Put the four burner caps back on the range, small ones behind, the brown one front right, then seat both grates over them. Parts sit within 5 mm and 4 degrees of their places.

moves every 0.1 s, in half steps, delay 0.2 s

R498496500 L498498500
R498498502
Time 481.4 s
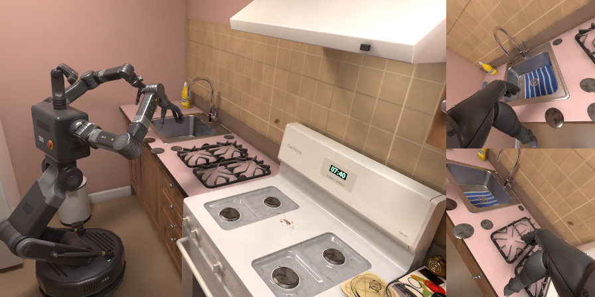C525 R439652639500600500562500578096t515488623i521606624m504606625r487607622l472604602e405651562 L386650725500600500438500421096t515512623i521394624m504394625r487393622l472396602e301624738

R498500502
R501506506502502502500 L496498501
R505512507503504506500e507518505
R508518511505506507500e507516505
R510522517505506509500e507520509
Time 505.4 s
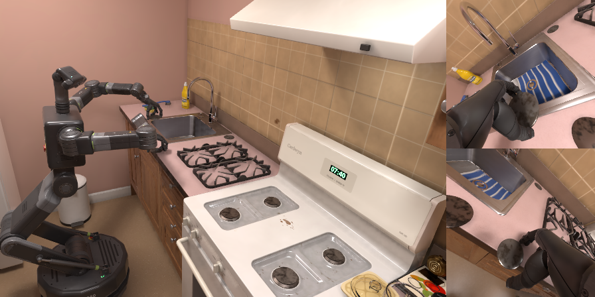C525 R410711684495600498588505548083t515499625i521595626m504598625r489541611l471591609e417656597 L394686757501600499422500437077t514498624i522405625m503407626r490460609l472406607e296643758

R500470498507520495500i500503500e497478506
R497488496511528492500
R497496496513532490500
R497500496513534490500
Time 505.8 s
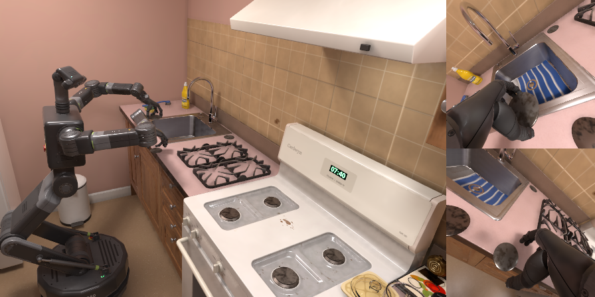C525 R411704684497600501591503542083t515499625i521596625m504598626r489541611l471591608e417652598 L394686757501600499422500437077t514498624i522405625m503407626r490460609l472406607e296643758

R497500496513534490500
R497500496513534490500
R495500497513534490500
R495500497513534490500e490498532
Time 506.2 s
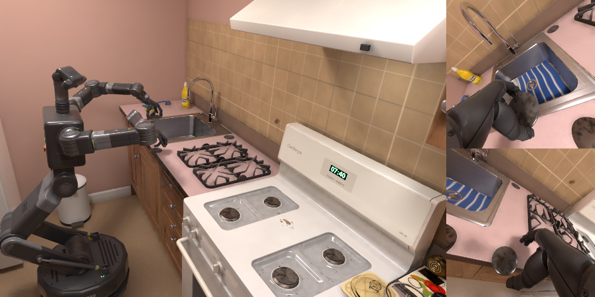C525 R411704684505599510598493519084t515499625i521597626m504598626r489541611l471592608e416653602 L394686757501600499422500437077t514498624i522405625m503407626r490460609l472406607e296643758

R495500497513534490500e487482534
R497498496513534490500
R497498496513534490500e485490534
R495502497511532490500e483486537 L499496496
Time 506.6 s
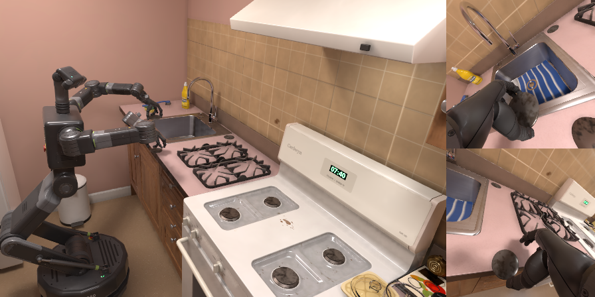C525 R410705684516597516599485494084t515499625i521597626m504598626r489541611l471592608e414652608 L394686757501600499422500437077t514498624i522405625m503407626r490460609l472406607e296643758

R498498498511530490500e483486535
R498500498509526493500
R498498498507520495500e489496522
R497500496506512497500
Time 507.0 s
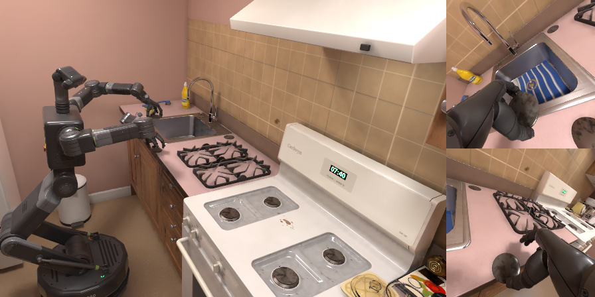C525 R410705684527594520593480469084t515499625i521597626m504598626r489541611l471592608e411650615 L394686757501600499422500437077t514498624i522405625m503407626r490460609l472406607e297643758

hold
hold
hold
hold
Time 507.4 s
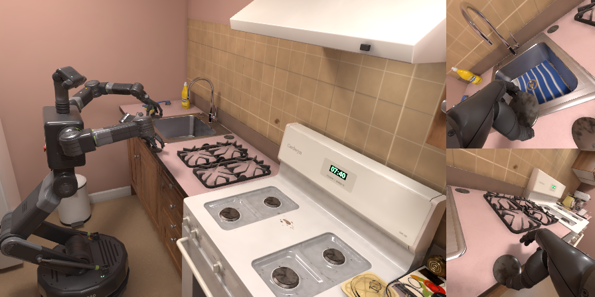C525 R410705684531593521589479459084t515499625i521597626m504598626r489541611l471592608e409650618 L394686757501600499422500437077t514498624i522405625m503407626r490460609l472406607e297643758

Rl501502499
hold
R498498498
hold
R500498498
R500498498
hold
R498498500
R493502511498500500500e490498518
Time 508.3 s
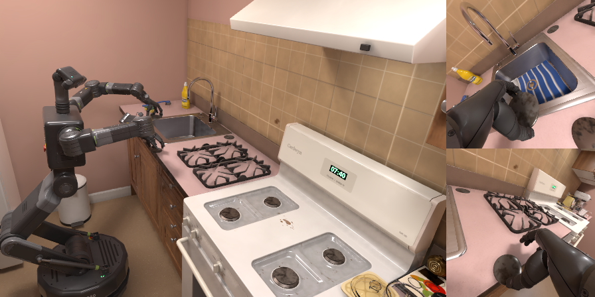C525 R410705684531593520589479460084t515499625i521597626m504598626r489541610l471592608e409650618 L394686757501600499422500437077t514498624i522405625m503407626r490460609l472406607e297643758

R489506522e484500529
R491514521498500500500
R495522511
R498524502
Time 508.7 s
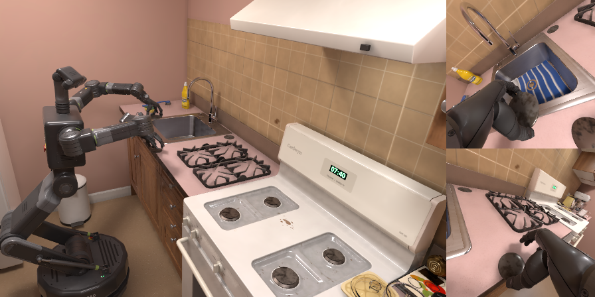C525 R409706688531593519589479460084t515499625i521597626m504598626r489541610l471592608e408649621 L394686757501600499422500437077t514498624i522405625m503407626r490460609l472406607e297643758

R500518498
R499512496
R499510496
R498510498
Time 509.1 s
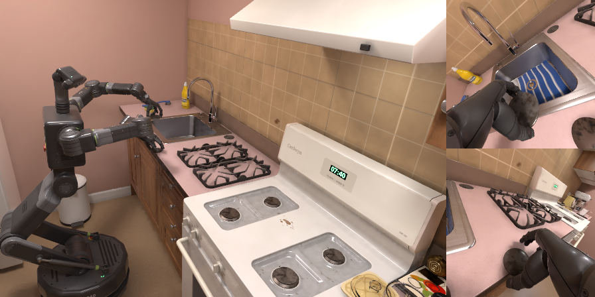C525 R409711689531593519589479460084t515499625i521597626m504598626r489541610l471592608e407653623 L394686757501600499422500437077t514498624i522405625m503407626r490460609l472406607e297643758

R498508498
R500504498r500501500
Rr500502500
Rr500503501
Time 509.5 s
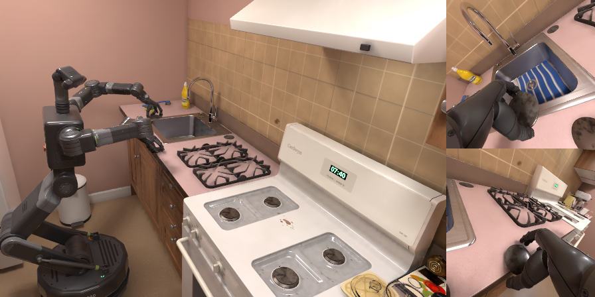C525 R409713689531593519589479460084t515499625i521597626m504598626r489541610l471592608e407654624 L394686757501600499422500437077t514498624i522405625m503407626r490460609l472406607e297643758

Rr500504502
Rr500504503
Rr500502503
Rr500500502
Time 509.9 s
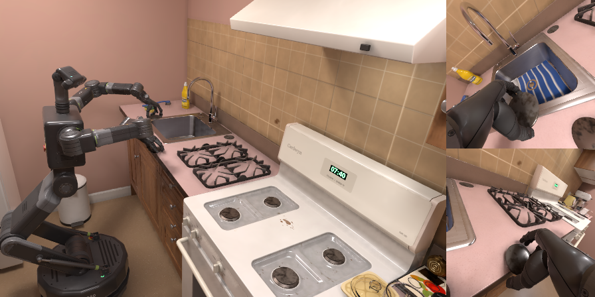C525 R409713689531593519589479460084t515499625i521597626m504598626r489543610l472592608e407654624 L394686757501600499422500437077t514498624i522405625m503407626r490460609l472406607e297643758

R499500496r500498500
Rr500496499
Rr500496498
Rr501497498
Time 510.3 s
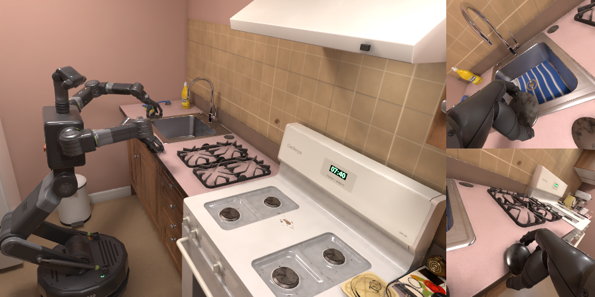C525 R409713689531593519589479460083t515499625i521597626m504598626r489543612l472592608e407654624 L394686757501600499422500437077t514498624i522405625m503407626r490460609l472406607e297643758

Rr500501498
Rr499504500
hold
Rr499506504
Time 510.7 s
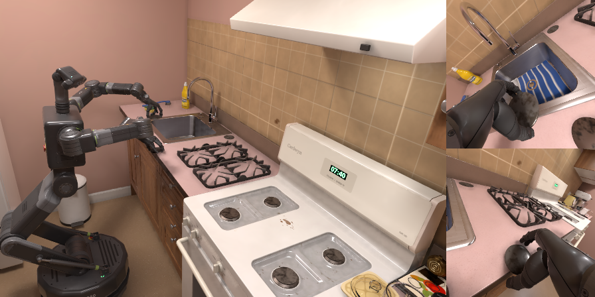C525 R409713689531593519589479460083t515499625i521597626m504598626r490538607l471593608e407654623 L394686757501600499422500437077t514498624i522405625m503407626r490460609l472406607e297643758

Rr499507505
R500500498
Rr500503503
Rr501499501
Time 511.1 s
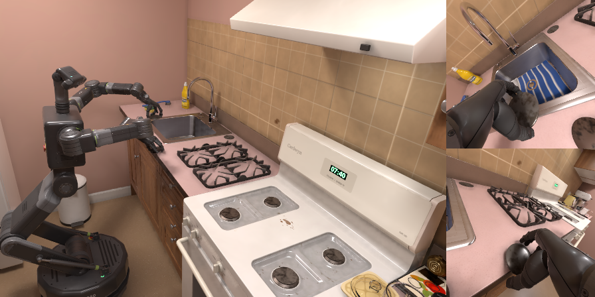C525 R409713689531593519589479460083t515499625i521597626m504598626r489544611l472593608e407654624 L394686757501600499422500437077t514498624i522405625m503407626r490460609l472406607e297643758

Rr501496500
Rr500496499
Rr500495498
hold
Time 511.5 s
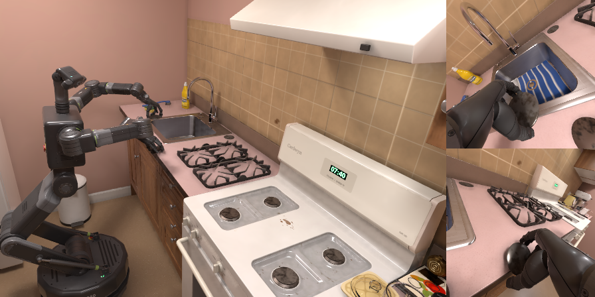C525 R409714689531593519589479460083t515499625i521597626m504598626r490543612l472593608e407655624 L394686757501600499422500437077t514498624i522405625m503407626r490460609l472406607e297643758

Rr500499499
Rr499503500
Rt500509500i500498500m500492500r500504500
Rt500518500i500497500m500491500r499504501
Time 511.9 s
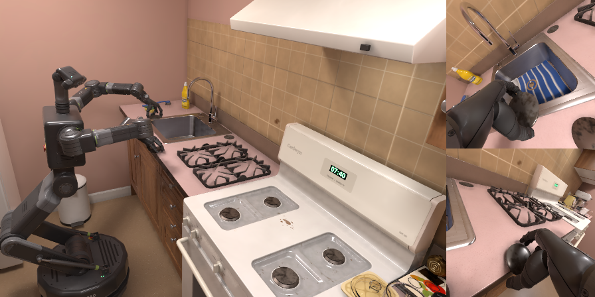C525 R409714689531593519589479460083t515499625i521597626m504598626r490538609l472593608e407655624 L394686757501600499422500437077t514498624i522405625m503407626r490460609l472406607e297643758

Rt500517500r499506503
Rt500516499i500497500m500493499r499506505
Rt499520498i500497500m500491499r500504504
Rt498520498i500497500r500502503
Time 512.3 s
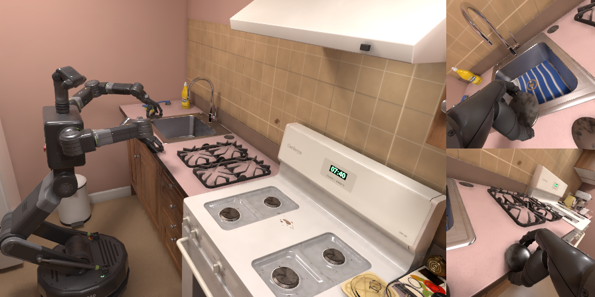C525 R409714689531593519589479460069t515510625i521594626m504592626r489542609l472593608e407655624 L394686757501600499422500437077t514498624i522405625m503407626r490460609l472406607e297643758

Rt497520498i500495500r500500502
Rt496521497r500498501
Rt496521497r500498501
hold
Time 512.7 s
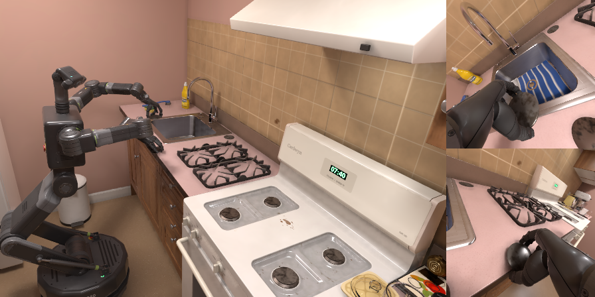C525 R408714689531593519589478460066t514512625i521594625m503593625r489542610l472593608e407654624 L394686757501600499422500437077t514498624i522405625m503407626r490460609l472406607e297643758

hold
R502484498
R506468501
R517450508t506519498r500503501e499466494
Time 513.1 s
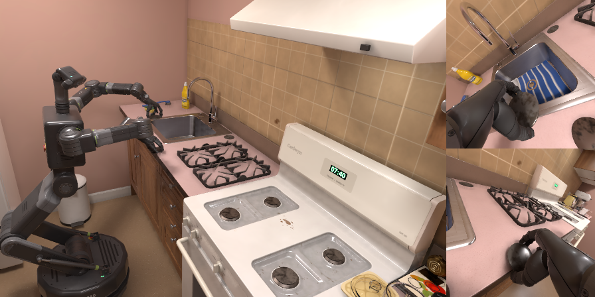C525 R409714689531593519589479460066t511513625i521594625m503594625r490539609l472593608e407655624 L394686757501600499422500437077t514498624i522405625m503407626r490460609l472406607e297643758

R530438512t509518498r499504500
R543430506498496502500t510518498m500491499r500504500
R555432490497492505500t505518498
R565446459495482505500t499517498m501492500r500500501
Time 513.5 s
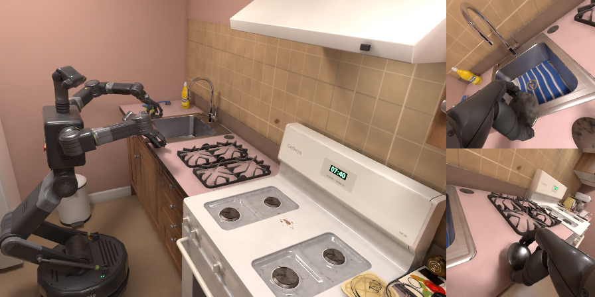C525 R412705691531593519589479460066t515513625i521594625m504594625r489542610l472593608e407649622 L394686757501600499422500437077t514498624i522405625m503407626r490460609l472406607e297643758

R567466430491474507500t493517498i500493501r500499500e536472400
R569476414489470508500e536474380
R567480414489470510500e525484379
R565482414487472510500e518490380
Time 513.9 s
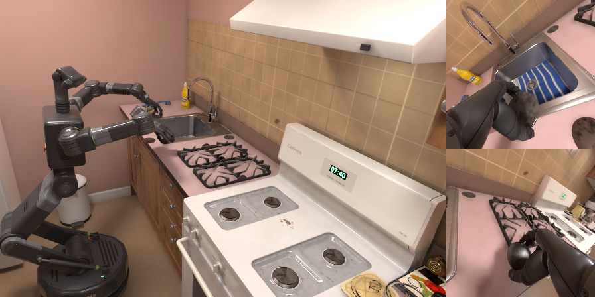C525 R427694681523596517595482474066t515514625i522595625m504595625r489543611l472593608e412642607 L394686757501600499422500437077t514498624i522405625m503407626r490460609l472406607e297643758

R563480414487472510500e508496386
R566480412487470508500e502502383 L498498500500500502500
R567482414489470508500e495508392
R567480414489470510500e488506401 L499494496
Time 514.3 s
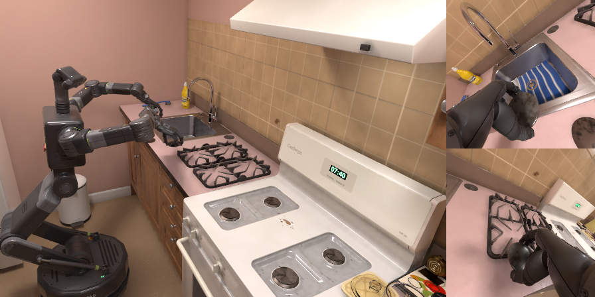C525 R440691663513598512599487497066t512514625i522595625m504595625r489543610l472593608e416639582 L394686757501600499422500437077t514498624i522405625m503407626r490460609l472406607e296643758

R565482414487470510500e484506411
R561480419487472508500e483510426
R556482425489474508500e486512443
R543486444493480505500e489506461
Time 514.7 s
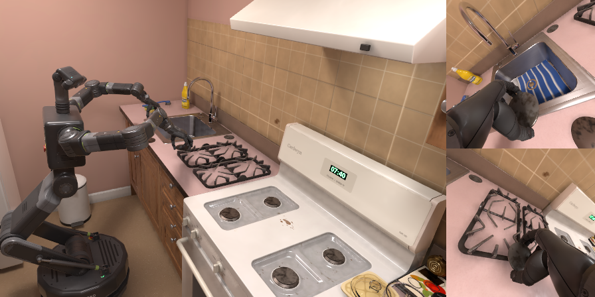C525 R454688645504600506598495519066t512514625i522595625m504595625r489543610l472593608e414641561 L394686757500600499422499437077t514498624i522405625m503407626r490460609l472406607e297643758

R527492462494486503500e493504479
R513494480e497502490
R503494494
hold
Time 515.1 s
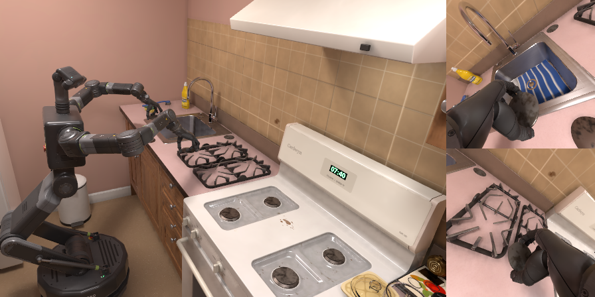C525 R462686634500600501595500532066t512514625i522595625m504595625r489543610l472593608e411642552 L394686757500600499422499437077t514498624i522405625m503407626r490460609l472406607e297643758

hold
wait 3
R496498501
hold
hold
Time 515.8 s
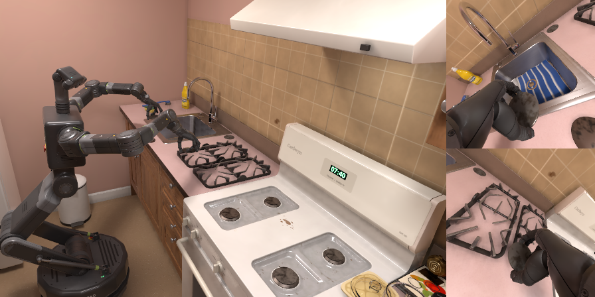C525 R462686634500600501595500532066t512514625i522595625m504595625r489543610l472593608e411642551 L394686757500600499422500437077t514498624i522405625m503407626r490460609l472406607e297643758

hold
B500499500
B500496500
B501492500
B502487500
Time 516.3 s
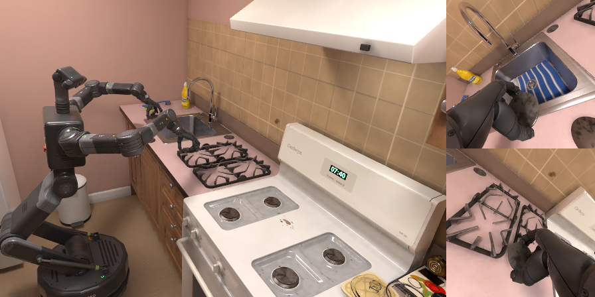C525 R462686634500600501595500532066t512514625i522595625m504595625r489543610l472593608e411642551 L394686757500600499422499437077t514498624i522405625m503407626r490460609l472406607e297643758

B502482500
B502477500
B503473500
B504470500
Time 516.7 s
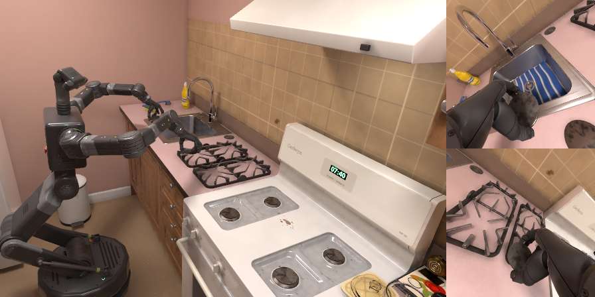C525 R465686630500600500595500532066t512514625i522595625m504595625r489543610l472593608e414642547 L397686753500600499422499437077t514498624i522405625m503407626r490460609l472406607e300643753

B504465500
B504461500
B504458500
B505454499
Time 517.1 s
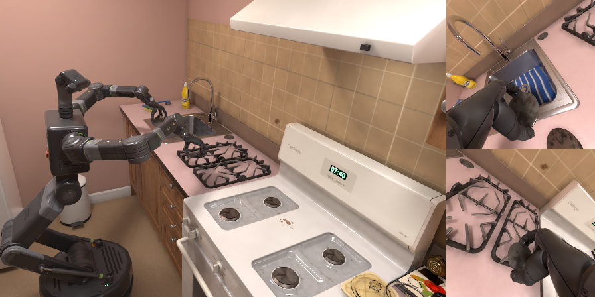C525 R474686618500600500595500532066t512514625i522595625m504595625r489543610l472593608e422642536 L406686740500600499422499437077t514498624i522405625m503407626r490460609l472406607e308643743

B506451499
B506448500
B506445500
R498496498 B506442500
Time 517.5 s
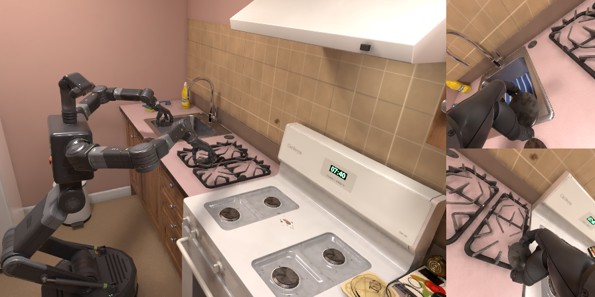C525 R486686600500600501595500532066t512514625i522595625m504595625r489543610l472593608e433642519 L418686723500600499422500437077t514498624i522405625m503407626r490460609l472406607e320643726

B507439500
B507438500
B507435500
B507434500
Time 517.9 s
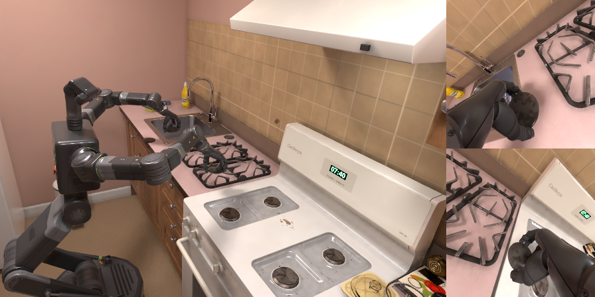C525 R501685579500600501595500532066t512514625i522595625m504595625r489543610l472593608e448642499 L433686702500600499422500437077t514498624i522405625m503407626r490460609l472406607e334643706

B508432500
B508431499
B508430499
B507430500
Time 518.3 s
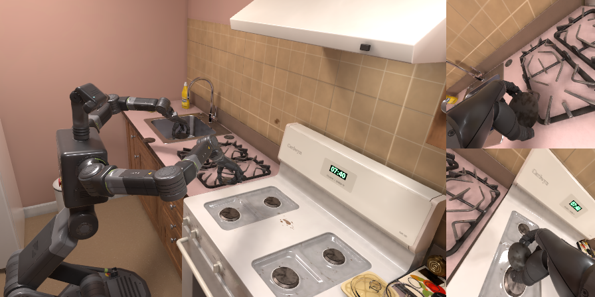C525 R518686555500600501595500532066t512514625i522595625m504595625r489543610l472593608e464642475 L450686678500600499422500437077t514498624i522405625m503407626r490460609l472406607e351643682

B508429500
B508430500
B508431500
B507431500
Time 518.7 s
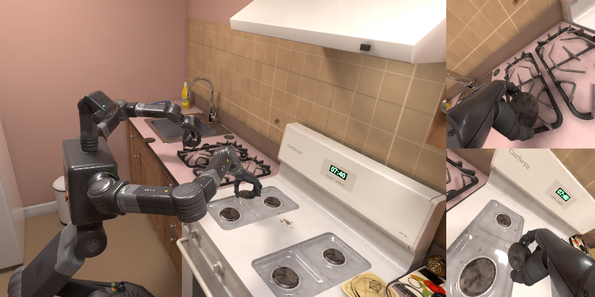C525 R536686529500600501595500532066t512514625i522595625m504595625r489543610l472593608e482642449 L468686652500600499422500437077t514498624i522405625m503407626r490460609l472406607e369643656

B507433500
B507433500
B507435500
B507436499
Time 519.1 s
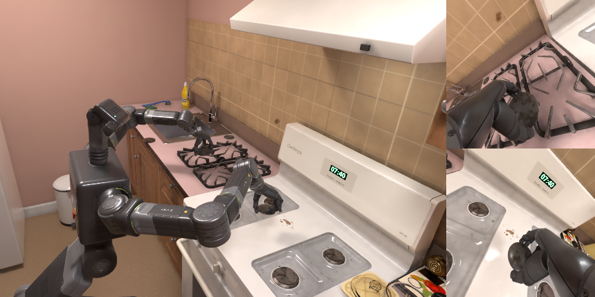C525 R553686504500600501595500532066t512514625i522595625m504595625r489543610l472593608e500642424 L486686627500600500422500437077t514498624i522405625m503407626r490460609l472406607e386643631

B507438499
B507441500
B507444500
B506447500
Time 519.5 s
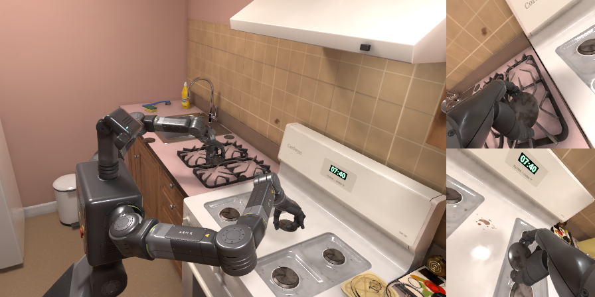C525 R569686481500600501595500531066t512514625i522595625m504595625r489543610l472593608e516642401 L502686604500600500422500437077t514498624i522405625m503407626r490460609l472406607e403643608

B505450500
B505453500
B505456500
B504461500
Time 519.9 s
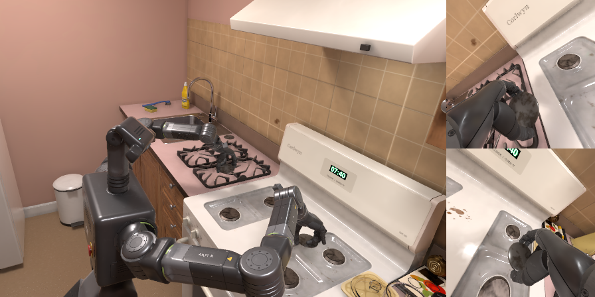C525 R582686462500600501595500531066t512514625i522595625m504595625r489543610l472593608e529642382 L515686585500600500422499437077t514498624i522405625m503407626r490460609l472406607e416643589

B504464500
B504468500
B503473500
B502477500
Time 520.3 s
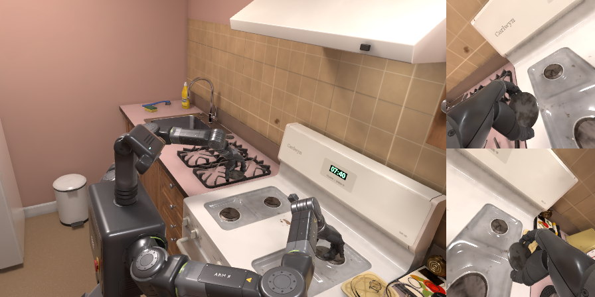C525 R592686448500600501595500531066t512514625i522595625m504595625r489543610l472593608e540642367 L525686571500600500422500437077t514498624i522405625m503407626r490460609l472406607e427643574

B502481500
B502485500
B501490500
B501494500
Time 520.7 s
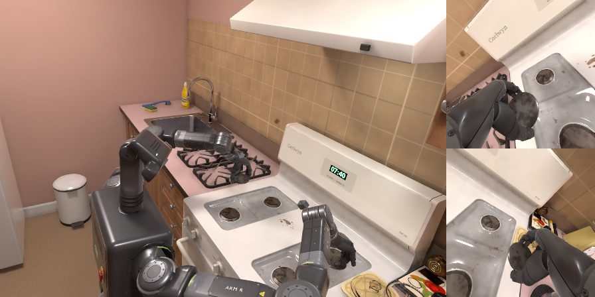C525 R598686440500600501595500531066t512514625i522595625m504595625r489543610l472593608e546642359 L530686563500600500422500437077t514498624i522405625m503407626r490460609l472406607e432643566

hold
hold
hold
hold
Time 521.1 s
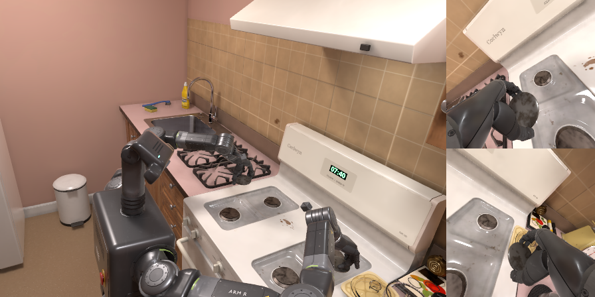C525 R599686439500600501595500531066t512514625i522595625m504595625r489543610l472593608e548642356 L532686562500600500422500437077t514498624i522405625m503407626r490460609l472406607e434643563

hold
R507502519 L489502481500502498500
R516506542502498498500 L481510464498504498500
R524510569503494495500 L470518446497506496500
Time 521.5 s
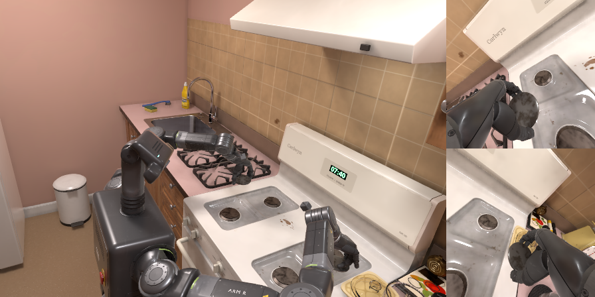C525 R599686439500600501595500531066t512514625i522595625m504595625r489543610l472593608e547642356 L532686562500600499422500437077t514498624i522405625m503407626r490460609l472406607e434643563

R530512585503494495500 L465522434497506494500
R531516595503494495500 L459524423495508495500
R534516596505494495500e515506591 L459526423495508497500
R536516596505494493500 L467536438495508497500
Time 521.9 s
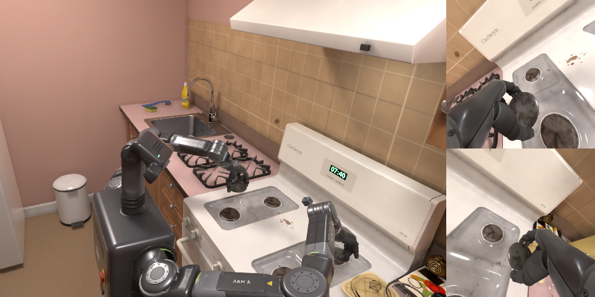C525 R605689455502600502594498535066t512514625i522595625m504595625r489543610l472593608e551643368 L525690550503600498420501441077t514498624i522405625m503407626r490460609l472406607e430645565

R535518594505494493500 L478544457
R529530581503496495500 L487542478
R523536561503496495500 L495530493
R513538533 L498514498
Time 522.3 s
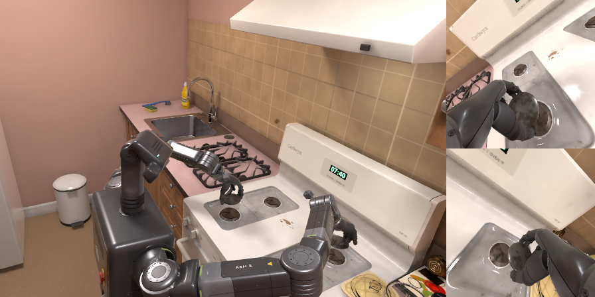C525 R613693474504600505592494539066t512514625i522595625m504595625r489543610l472593608e554646388 L519699539505600495417501444077t514498624i522405625m503407626r490460609l472406607e426649565

R503532510
R500518498
hold
R499498496 L500496498
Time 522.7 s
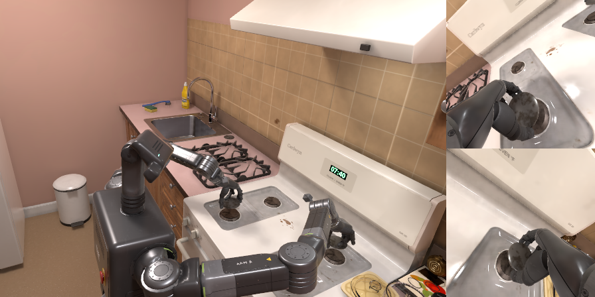C525 R615701481505600506591493540066t512514625i522595625m504595625r489543610l472593608e554651397 L519702538505600495417501444077t514498624i522405625m503407626r490460609l472406607e426651566

hold
hold
hold
hold
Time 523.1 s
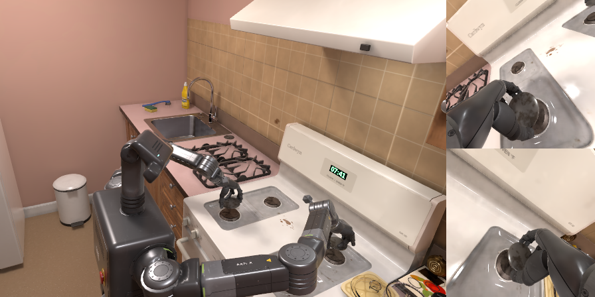C525 R616702481506600506591492540066t512514625i522595625m504595625r489543610l472593608e554652397 L519702538505600495417501444077t514498624i522405625m503407626r490460609l472406607e426650566

L498496498
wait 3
R499512496 L500514498e504498499
R499530496 L502532500500502500500
R499542496e500516500 L502540500
R500540498e500514502 L500540498
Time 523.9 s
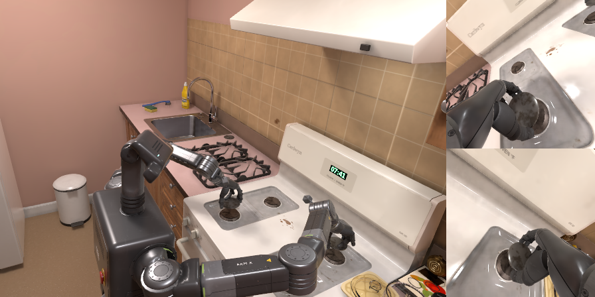C525 R616703481506600506591492540066t512514625i522595625m504595625r489543610l472593608e554652397 L519703539505600495417501444077t514498624i522405625m503407626r490460609l472406607e426650566

R498530498 L497530496
R498520498 L497520496
R500512498 L498512498
R499512496 L498512498
